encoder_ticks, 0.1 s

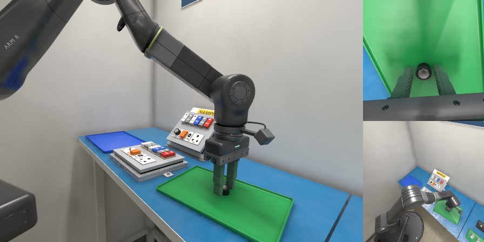R joints 54 54 68 0 58 62, 363 -521 20, 0 0 -100, -90 43 0, 37. Torso joints 453. Camera -59 -587 248, 90 40 -17, 41 -91 4
2657,2660,2823,2049,2707,2754,37,453

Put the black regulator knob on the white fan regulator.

2658,2659,2821,2049,2710,2753,0,453
